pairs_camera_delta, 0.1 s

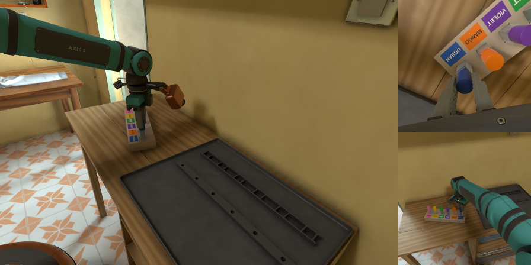R -214 -37 831, -5 85 52, 15 -50 85, 23. Camera 1278, 5 -86 -51

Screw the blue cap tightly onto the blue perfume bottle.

position x=+0 y=+0 z=+0 rotation rx=-2.3 ry=+31.4 rz=+18.5 grip=-5
